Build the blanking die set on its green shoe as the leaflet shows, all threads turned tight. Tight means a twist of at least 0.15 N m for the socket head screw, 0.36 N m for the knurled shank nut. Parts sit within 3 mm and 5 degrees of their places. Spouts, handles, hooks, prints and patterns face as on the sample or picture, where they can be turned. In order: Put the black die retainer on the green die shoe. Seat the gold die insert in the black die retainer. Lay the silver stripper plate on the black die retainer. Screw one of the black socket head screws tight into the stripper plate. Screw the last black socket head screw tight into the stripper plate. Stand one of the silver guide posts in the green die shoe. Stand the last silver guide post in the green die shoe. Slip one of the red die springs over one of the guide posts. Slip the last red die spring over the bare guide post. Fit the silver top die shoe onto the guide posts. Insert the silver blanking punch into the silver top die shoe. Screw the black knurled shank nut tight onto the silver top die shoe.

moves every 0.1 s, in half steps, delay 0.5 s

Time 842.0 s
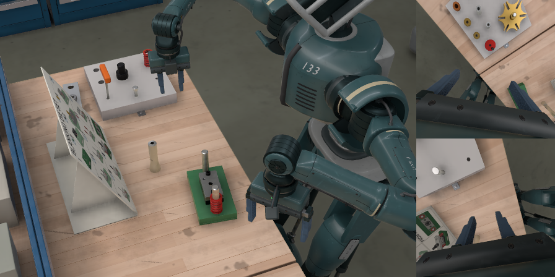C542 R463805641500600499599500517043e500751709 L530781483500600500412500548110e598751462

R465502604
R465502604502500502500
R465502604
R467506595
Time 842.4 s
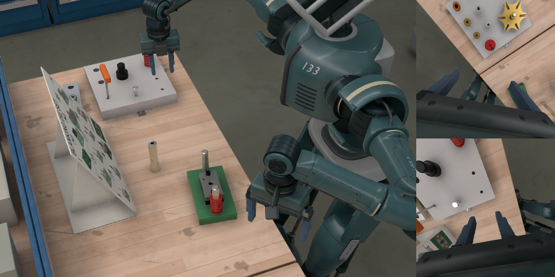C542 R456805661501600499599500517043e509753714 L530781483500600500412500548110e598751462

R471514579
R481520552
R491522529
R497514510
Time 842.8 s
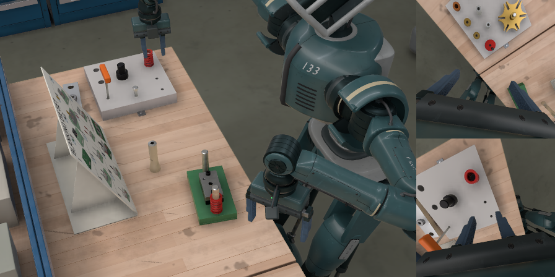C542 R449805684500600499599500517043e516754717 L530781483500600500412500548110e598751462

R498506502
hold
hold
hold
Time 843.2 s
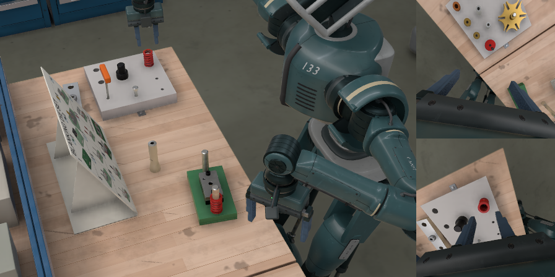C542 R443808701500600499599500517043e516754718 L530781483500600500412500548110e598751462

R500514498
R498530498
R498542500
R500544500
R500540500
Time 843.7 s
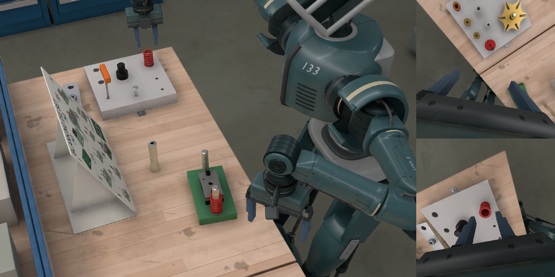C542 R443810702500600500599500517043e516755718 L530781483500600500412500548110e598751462

R500532500
R500518500
hold
hold
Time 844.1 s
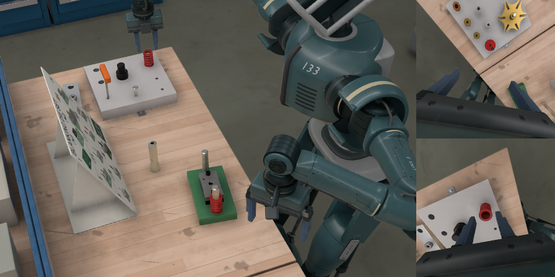C542 R442816702500600500599500517043e515755717 L530781483500600500412500548110e598751462

R500500500500500500496
hold
R500500500500500500496
hold
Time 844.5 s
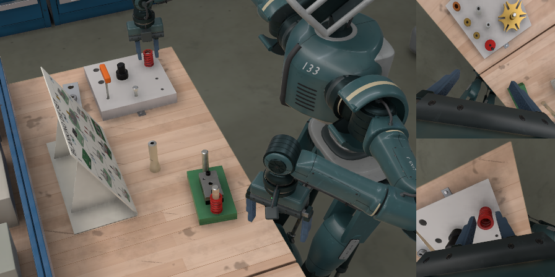C542 R442822702500600500599500517043e515755717 L530781483500600500412500548110e598751462

R500500500500500500496
hold
R500500500500500500496
hold
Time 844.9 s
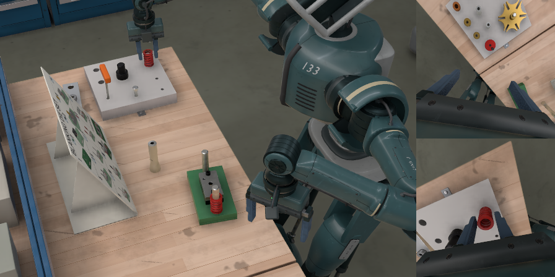C542 R442822702500600500599500517039e515755717 L530781483500600500412500548110e598751462

R500500500500500500496
hold
hold
hold
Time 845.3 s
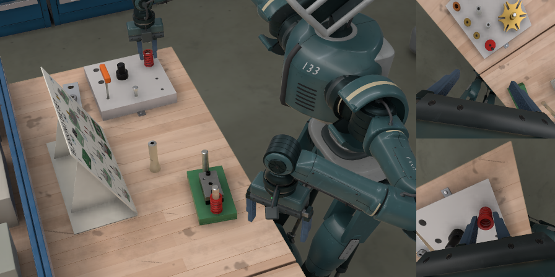C542 R442822702500600500599500517033e515755717 L530781483500600500412500548110e598751462

R500484498
R503468492
R511456471
R519454448
R527462425
R534474409
R537482400
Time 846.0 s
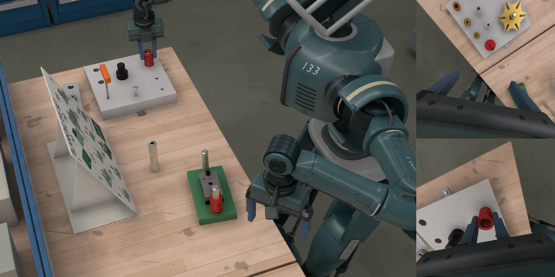C542 R442821702500600500599500517030e515755717 L530781483500600500412500548110e598751462

R539486400
R539486400
R539486400
R537486400
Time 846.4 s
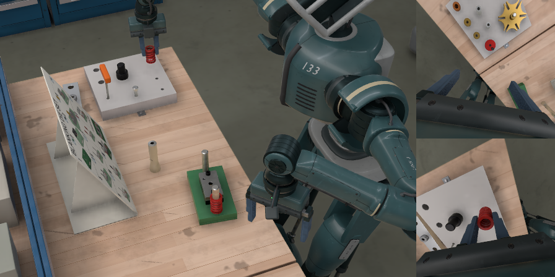C542 R446813692500600500599500517030e516755718 L530781483500600500412500548110e597751462

R537488400
R537488400e447492467 Le500500502
R539486400
R537484400
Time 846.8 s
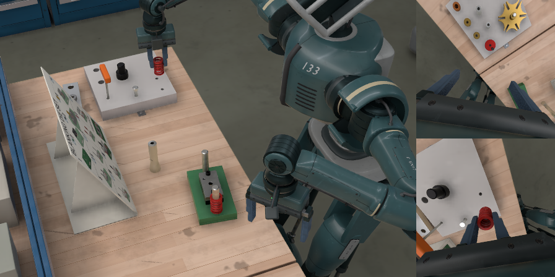C542 R454809670500600501599500517030e513754716 L530781483500600500412500548110e597751462

R537486400498500498500
R537488400
R537488400e435486426
R539486400
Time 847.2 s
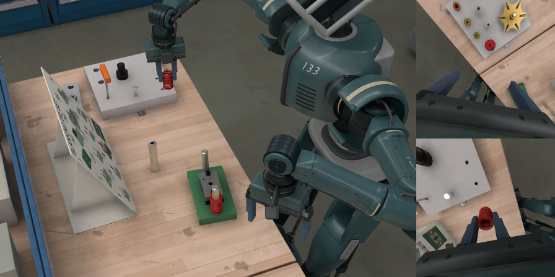C542 R462807649500600501599500517030e503754711 L530781483500600500412500548110e597751462

R539484400
R537486402
R537486402
R537488400e462484393
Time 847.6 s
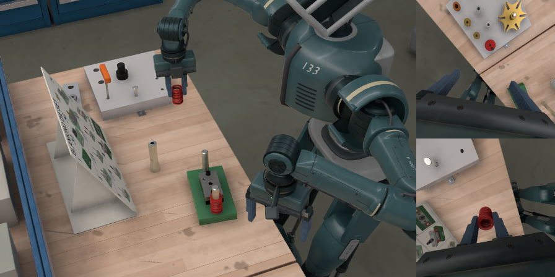C542 R470804627500600500599500517030e489753699 L530781483500600500412500548110e597751462

R535488402e470484396
R534494411e481486401
R529502425
R519512450
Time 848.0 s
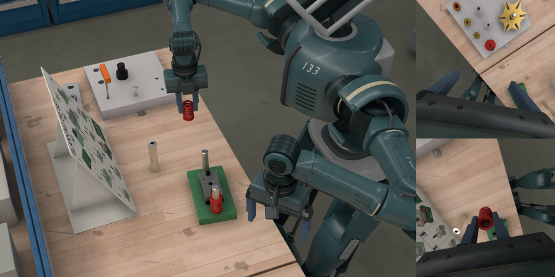C542 R478801605500600500599500517030e476750680 L530781483500600500412500548110e597751462

R510518473
R503514490
hold
hold
